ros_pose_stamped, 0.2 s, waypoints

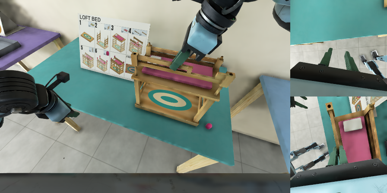R 480 -86 289, 14 35 -93, 94 -33 2, 7. L 429 281 116, 34 3 -94, -61 -75 -24, 40. Base. Head 0 53. Camera 201 0 504, 60 0 -80, 0 -100 0
right_pose: {position: {x: 0.4795, y: -0.0860, z: 0.2886}, orientation: {x: -0.799, y: -0.570, z: -0.161, w: 0.104}}
right_gripper: {position: 0.0067}
left_pose: {position: {x: 0.4288, y: 0.2811, z: 0.1161}, orientation: {x: -0.923, y: 0.342, z: -0.159, w: 0.073}}
left_gripper: {position: 0.0401}
base: {forward: 0.0000, left: 0.0000, turn_left: 0.000}
head: {pan: 0.001, tilt: 0.924}

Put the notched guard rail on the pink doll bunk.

right_pose: {position: {x: 0.4795, y: -0.0860, z: 0.2816}, orientation: {x: -0.799, y: -0.570, z: -0.160, w: 0.104}}
right_gripper: {position: 0.0001}
left_pose: {position: {x: 0.4285, y: 0.2811, z: 0.1163}, orientation: {x: -0.923, y: 0.342, z: -0.159, w: 0.073}}
head: {pan: 0.003, tilt: 0.924}
